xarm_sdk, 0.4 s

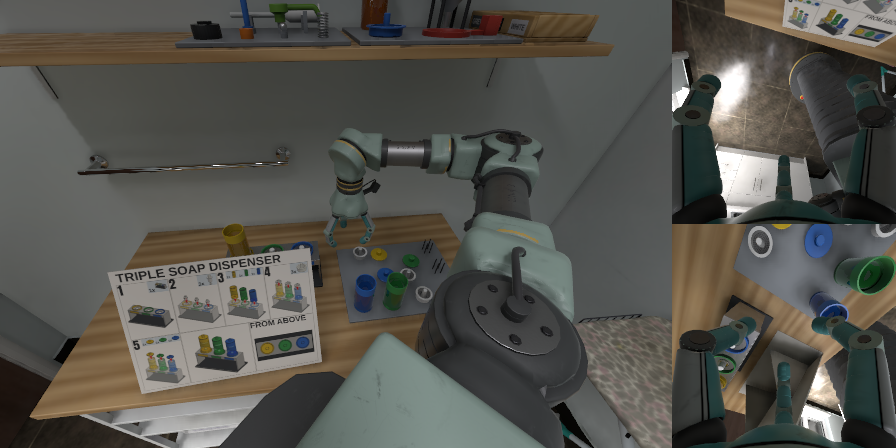R 376 -461 219, 1 0 -100, -77 64 -1, 71, tips 0 -44 147, 38 22 147, -38 22 147. L 429 141 483, 0 0 -100, 0 -100 0, 142, tips 0 82 147, 71 -41 147, -71 -41 147. Base. Head -50 41. Camera 80 -67 693, 48 -57 -66, -76 -65 0
right.set_servo_cartesian([376.0, -461.0, 218.6, -179.5, 0.5, -130.0])
right.set_gripper_position(427)
right.move_thumb(0.0, -43.6, 146.6)
right.move_index(37.7, 21.9, 146.8)
right.move_middle(-38.1, 21.7, 146.7)
left.set_servo_cartesian([429.2, 140.7, 483.0, -180.0, 0.1, 0.0])
left.set_gripper_position(850)
left.move_thumb(0.0, 82.0, 146.6)
left.move_index(71.1, -41.0, 146.5)
left.move_middle(-71.1, -41.0, 146.5)
base.move(0.0, 0.0, 0.0)
head.move(-49.7, 41.3)

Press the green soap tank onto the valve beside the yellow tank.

right.set_servo_cartesian([269.1, -487.6, 191.1, -179.9, 0.2, -128.9])
right.set_gripper_position(430)
right.move_thumb(0.0, -43.9, 146.6)
right.move_index(37.9, 22.2, 146.8)
right.move_middle(-38.4, 21.8, 146.7)
left.set_servo_cartesian([429.4, 140.9, 483.0, -180.0, 0.1, 0.0])
base.move(-0.1, -0.1, 0.0)
head.move(-49.6, 41.3)
